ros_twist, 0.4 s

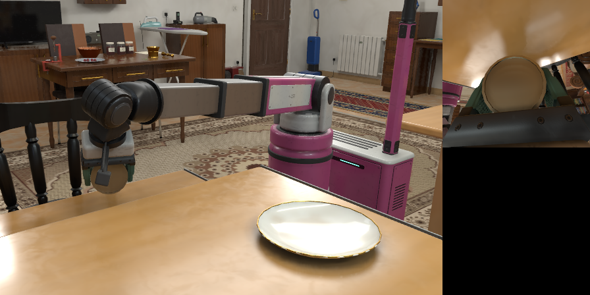R 776 230 86, -16 -42 -89, 94 -35 0, 73. Camera 1163 1088 433, -59 -75 -30, -78 62 1

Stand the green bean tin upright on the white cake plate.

twist: {linear: {x: -0.035, y: 0.133, z: 0.162}, angular: {x: 0.62, y: -0.24, z: 0.00}}
gripper: {position: 0.063}
